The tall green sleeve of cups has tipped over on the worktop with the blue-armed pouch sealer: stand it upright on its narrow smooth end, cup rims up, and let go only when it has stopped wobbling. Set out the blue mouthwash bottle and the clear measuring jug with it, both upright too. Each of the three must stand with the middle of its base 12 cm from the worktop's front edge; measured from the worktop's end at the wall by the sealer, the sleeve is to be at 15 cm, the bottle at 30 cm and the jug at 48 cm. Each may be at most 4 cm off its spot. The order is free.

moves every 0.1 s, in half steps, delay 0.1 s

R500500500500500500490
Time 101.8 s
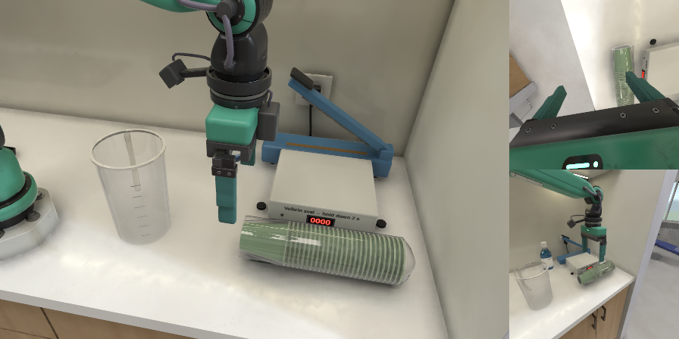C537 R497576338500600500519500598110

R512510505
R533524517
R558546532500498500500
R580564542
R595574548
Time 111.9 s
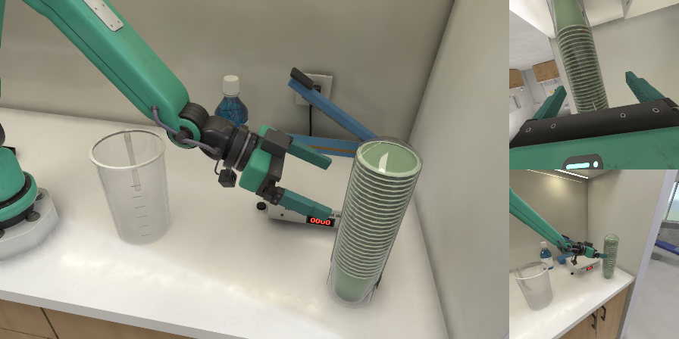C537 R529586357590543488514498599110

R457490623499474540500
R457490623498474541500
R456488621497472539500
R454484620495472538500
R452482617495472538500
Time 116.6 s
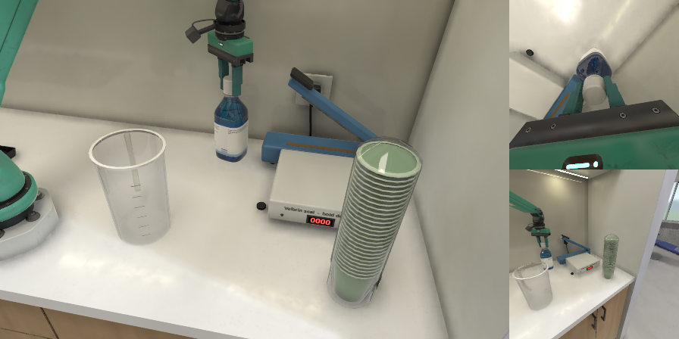C537 R489591448500600500437500577037

R503444479500504500500
R507440447500512500500
R510454416500518500500
R512474390500524500500
R510490379500526500500
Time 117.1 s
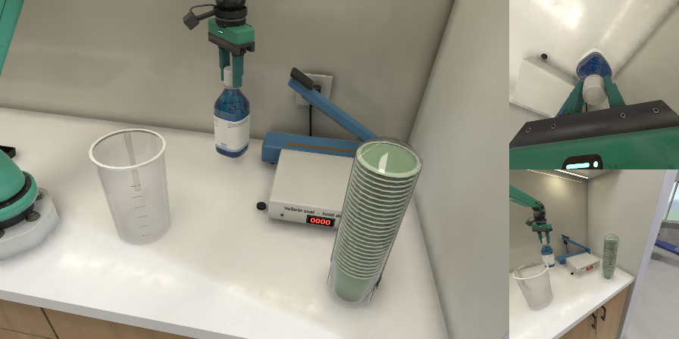C537 R490582437500600500444500583037

R511500373500528500500
R511500373500528500500
R508500373500530500500
R506498374500530500500
R504498374500530500500
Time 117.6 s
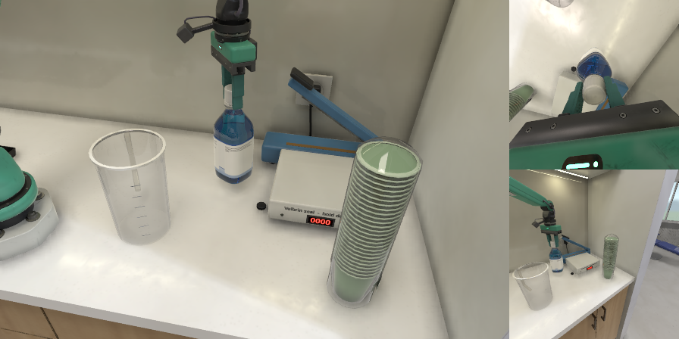C537 R492583409501600500463500593037

R505496373500532500500
R508496373498532501500
R516494374500532500500
R527492377500532500500
R537492380500530500500
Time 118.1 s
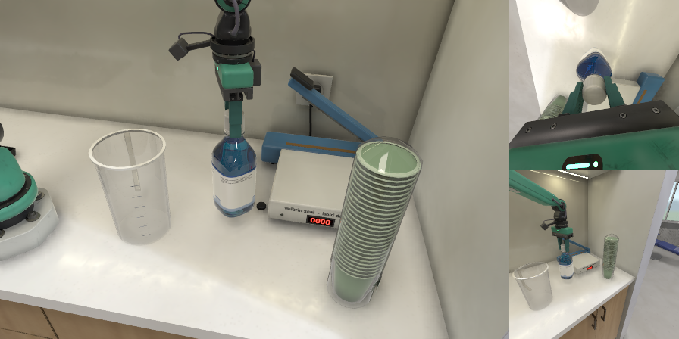C537 R494582383500600500485500599037

R547490382500530500500
R554490384500528500500
R559490387500526500500
R558502396500522500500
R554520409500518500500
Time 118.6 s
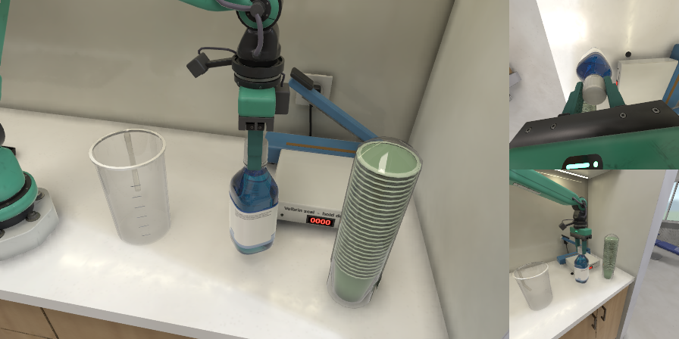C537 R505581358500600500505500600037

R543536433500512500500
R525546461500508500500
R511540483
hold
R502508499
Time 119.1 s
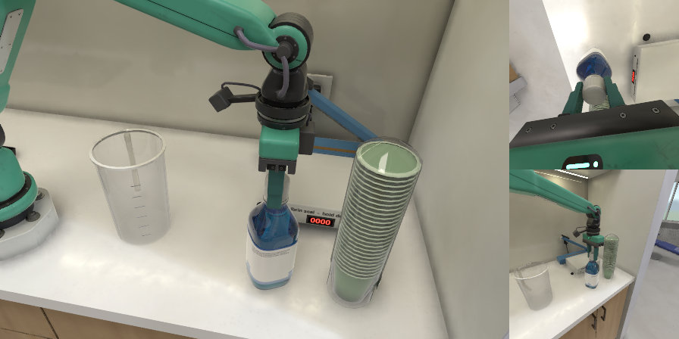C537 R510589349500600500511500599037

hold
hold
hold
R498502501
R500508500
R500510500
